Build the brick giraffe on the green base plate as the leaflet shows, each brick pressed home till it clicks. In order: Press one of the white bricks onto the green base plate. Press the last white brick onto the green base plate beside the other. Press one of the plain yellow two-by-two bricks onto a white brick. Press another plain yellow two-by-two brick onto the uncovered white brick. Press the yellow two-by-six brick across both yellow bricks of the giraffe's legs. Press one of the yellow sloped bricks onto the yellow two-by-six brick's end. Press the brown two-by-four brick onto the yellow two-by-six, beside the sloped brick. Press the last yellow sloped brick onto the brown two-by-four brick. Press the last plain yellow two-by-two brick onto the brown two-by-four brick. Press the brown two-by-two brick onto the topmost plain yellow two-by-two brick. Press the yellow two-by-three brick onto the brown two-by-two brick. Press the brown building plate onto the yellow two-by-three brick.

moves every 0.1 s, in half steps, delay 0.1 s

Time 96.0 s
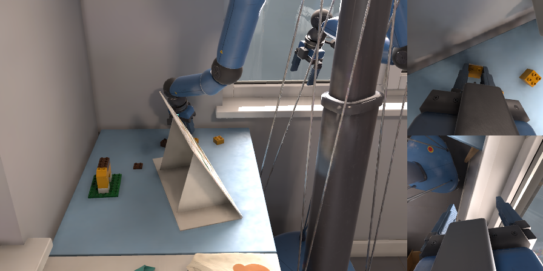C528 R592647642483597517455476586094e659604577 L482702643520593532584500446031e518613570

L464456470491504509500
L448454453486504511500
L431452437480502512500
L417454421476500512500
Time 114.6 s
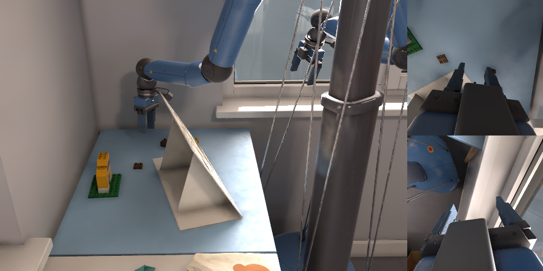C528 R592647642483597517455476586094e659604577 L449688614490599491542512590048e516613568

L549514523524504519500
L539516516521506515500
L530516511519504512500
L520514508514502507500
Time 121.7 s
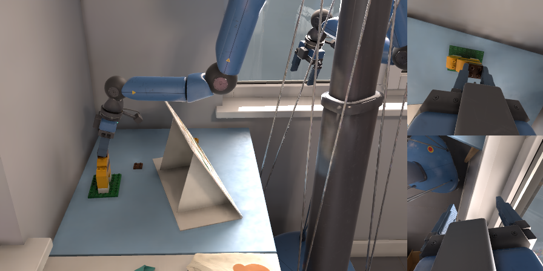C528 R592647642483597517455476586094e659604577 L416679557470595498492500600031e513614553

hold
hold
L500498500
hold
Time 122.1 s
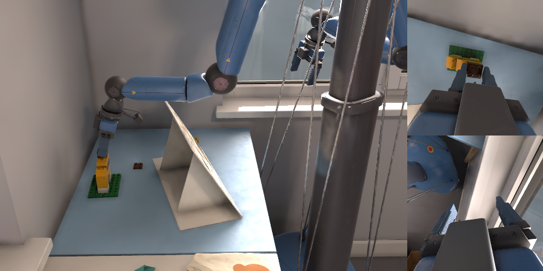C528 R592646642483597517455476586094e659604577 L416679557470595498492500600038e513614553

hold
L500482500501500498510
L503466504
L506464514503496495500
L513472527505490489500
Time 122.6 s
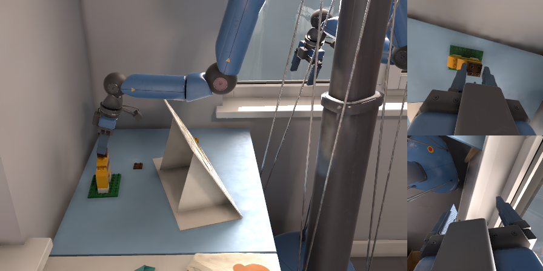C528 R592646642483597517455476586094e659604577 L416674558471596498492499600038e513613554

L523482548506484483500
L536494570507478474500
L546508589503474468500
L557518599501476467500
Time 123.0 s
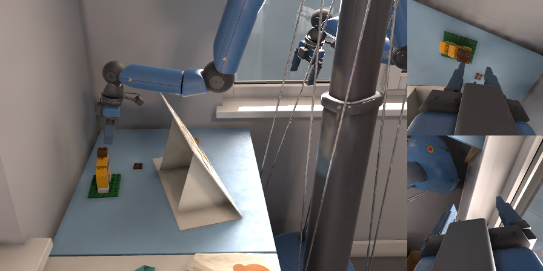C528 R592646642483597517455476586094e659604577 L423671570487599500477497597048e508612557

L568524605496488473500
L575528604491502478500
L584530599489518486500
L587530594492532494500
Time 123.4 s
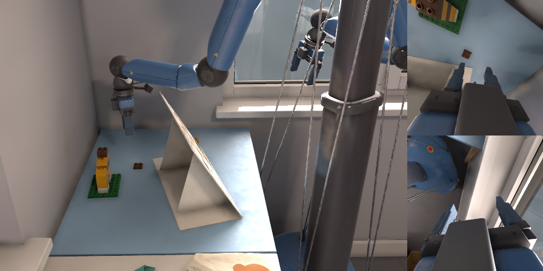C528 R592646642483597517455476586094e659604577 L438677593506600494473508596048e508611565

L593532586495542497500
L598534577497550501500
L604536569504552502500
L606536561510548503500
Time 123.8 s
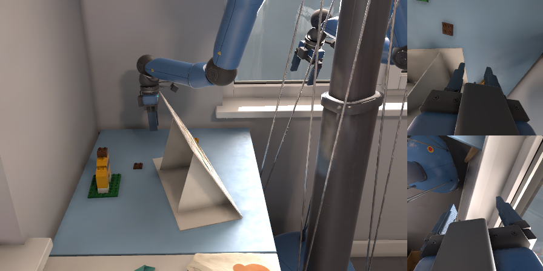C528 R592647642483597517455476586094e659604577 L459684612504599488506512599048e518613567

L597536548513540502500
L585536535513532500500
L567530523513522500500
L546524515512512499500
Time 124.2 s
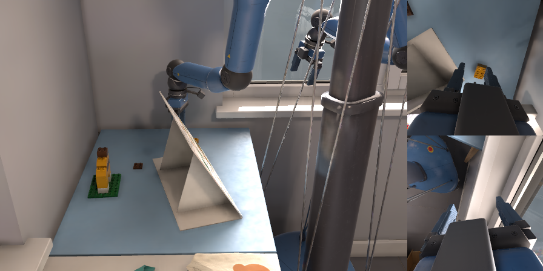C528 R593646642483597517455476586094e659604577 L479692622500600495533505594048e527615562

L528518507507506499500
L512514504503504499500
L504508502
hold
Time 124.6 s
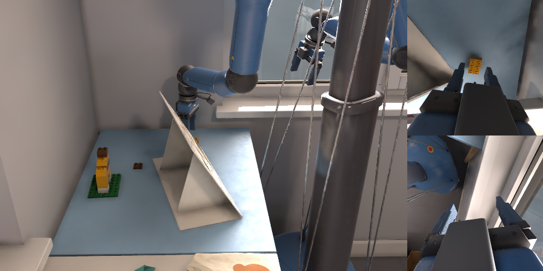C528 R592646642483597517455476586094e659604577 L485696623500600499537501593048e529616560

hold
hold
hold
L501516498
L501532498
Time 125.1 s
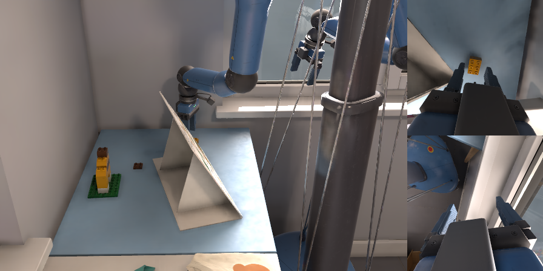C528 R592646642483597517455476586094e659604577 L485696623500600500537500593048e529616560

L501538498
L500538500502500501472
L500528500
L500516500
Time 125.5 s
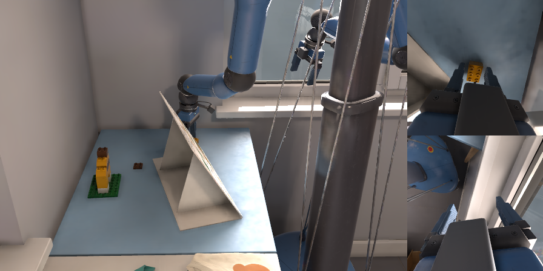C528 R592647642483597517455476586094e659604577 L485705623500600500537500593048e527615563

L500506500
hold
L500500500500500500490
L500500500500500500490
L500500500500500500490
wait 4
L496484498
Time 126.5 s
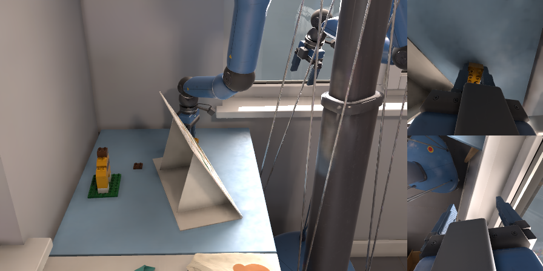C528 R592647642483597517455476586094e659604577 L485706623500600500537500593031e527615563

L490466497498496499500
L473456495496490500500
L452450489493482501500
L432446479488472501500
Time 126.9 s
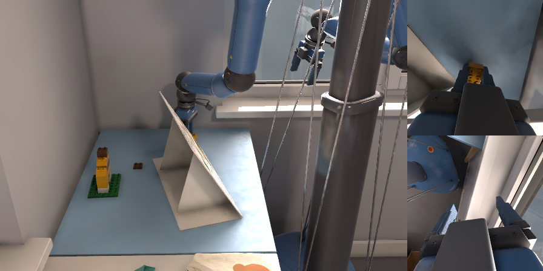C528 R592646642483597517455476586094e659604577 L481699622500600498532502595031e526615563

L415444468487462500500
L404446451487448500500
L396450435490436502500
L397454425495426504500
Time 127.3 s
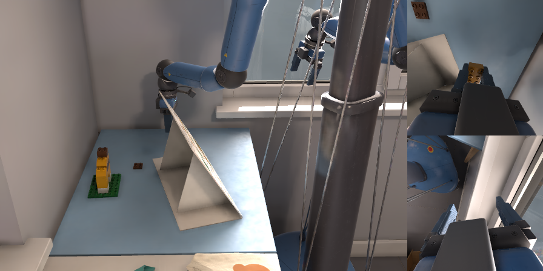C528 R592647642483597517455476586094e659604577 L461686613502599490498510599031e517613567

L404458415499420506500
L412462405503416511500
L414462400506414514500
L421462396506412514500
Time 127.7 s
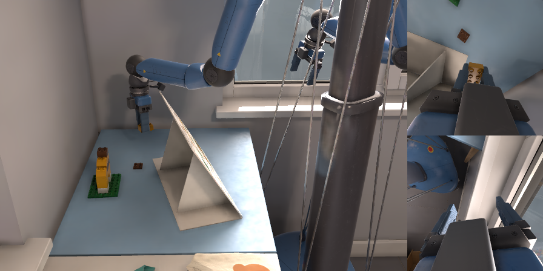C528 R592647642483597517455476586094e659604577 L440677594503600493440507580031e510612563

L424462394505412512500
L430466396505416507500
L436472402504424505500
L452488419504438502500
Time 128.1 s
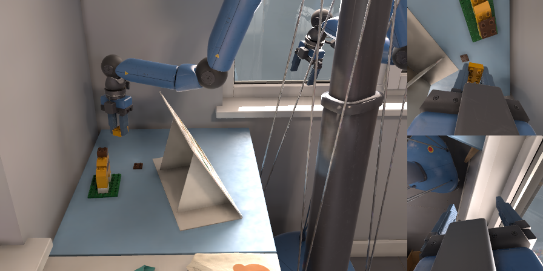C528 R592646642483597517455476586094e659604577 L424669571499600498404499527031e502610557

L464502439503452499500
L476508459503468499500
L486510475501482498500
L497514489500492500500
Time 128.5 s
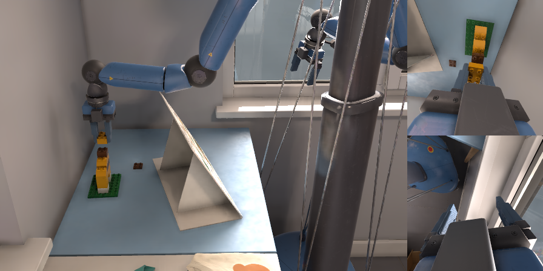C528 R592646642483597517455476586094e659604577 L417670558500600500400500495031e496608554

L499514497500496500500
L500510500
hold
hold
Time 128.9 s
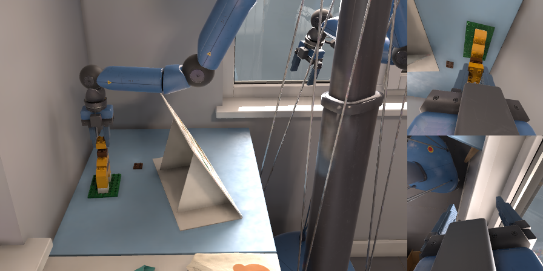C528 R592647642483597517455476586094e659604577 L416672557500600500400500492031e496608554

hold
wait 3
L500504500
L500510500500502500500
L497510501
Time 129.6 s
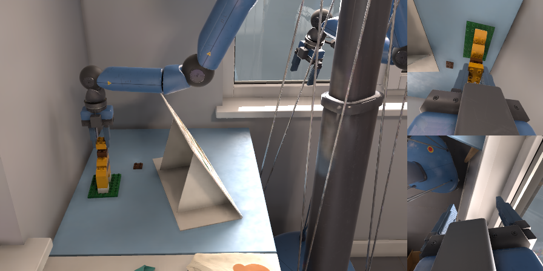C528 R592646642483597517455476586094e659604577 L416673557501600500400501492031e496607554

L497506501
L500504500
L503506499
L503510499
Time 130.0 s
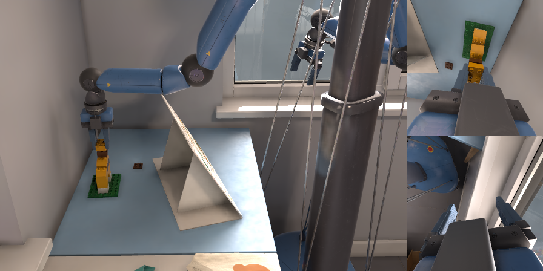C528 R592646642483597517455476586094e659604577 L416675557500600500400500493031e495607554

L503514499
L503520499
L503524499
hold
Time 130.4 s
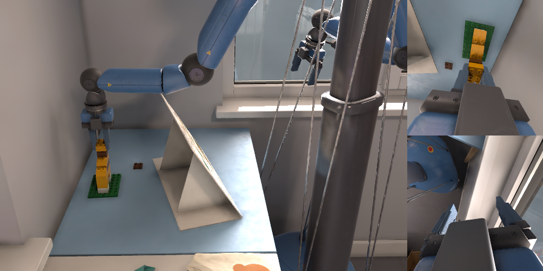C528 R593647642482597517455476586094e659604577 L416675557500600500400500493031e495607554

hold
hold
L503512499
L503502499
L503498499
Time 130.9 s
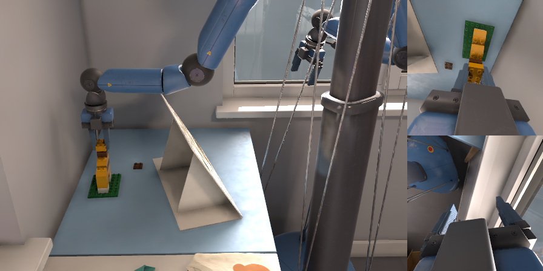C528 R593647642483597517455476586094e659604577 L416675557500600500400500493031e495607554

L502496501
hold
hold
hold
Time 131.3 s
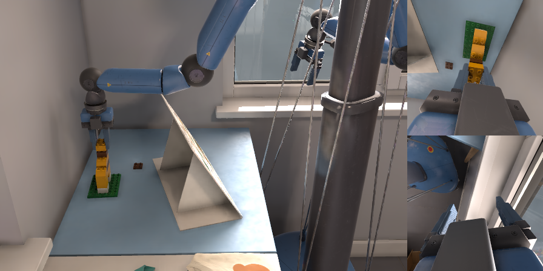C528 R592646642483597517455476586094e659604577 L416674558500600500400500493031e495607554

hold
hold
hold
hold
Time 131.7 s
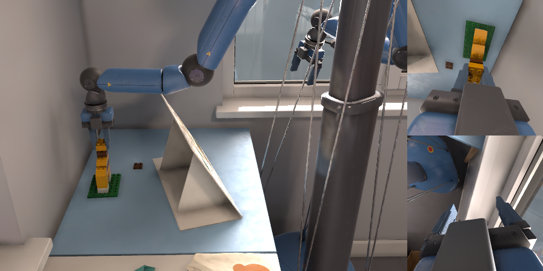C528 R592646642483597517455476586094e659604577 L416674558500600500400500493031e496607554

hold
hold
hold
hold
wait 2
